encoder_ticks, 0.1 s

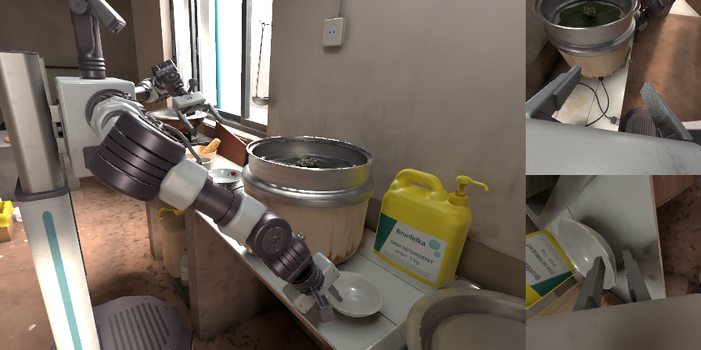R joints 70 101 -108 91 -14 3 0, 388 -656 25, 61 -8 -79, -78 10 -62, 30. L joints 92 42 -60 143 -55 -1 -73, 372 -34 334, 16 -83 -53, -98 -7 -20, 104. Torso joints 614. Camera -50 -979 516, 55 76 -34, 82 -57 4
2845,3192,823,3088,1884,2085,2051,30,3091,2525,1366,3678,1418,2036,1222,104,614

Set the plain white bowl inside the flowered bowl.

2845,3193,823,3088,1883,2085,2051,0,3091,2525,1366,3678,1418,2036,1222,104,614
